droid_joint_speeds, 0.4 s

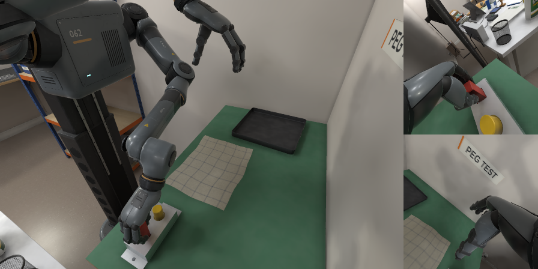R joints 91 49 -58 105 -112 94 -108, 505 16 461, 0 0 -100, 100 0 0, 96, tips 17 -13 122, 29 106 123, 6 107 125, -18 107 121. L joints 56 -1 -80 73 65 -44 -17, 391 -277 86, -1 -2 -100, 12 99 -2, 21, tips 17 -28 123, 25 -66 125, 6 -66 125, -14 -59 121. Torso joints 784. Base. Camera 681 -459 593, -36 74 -58, 91 41 -4

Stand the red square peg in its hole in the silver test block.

[0.00, -0.01, 0.00, 0.00, 0.00, 0.00, 0.00, 0.00, 0.000, 0.000, 0.000, 0.000, 0.000, 0.000, 0.000, 0.000, 0.000, 0.000, 0.000, 0.000, -0.03, -0.03, -0.02, -0.08, 0.01, 0.04, -0.05, 0.93, 0.000, 0.000, 0.000, 0.000, 0.000, 0.000, 0.000, 0.000, 0.000, 0.000, 0.000, 0.000, 0.000, 0.000, 0.000, 0.000]
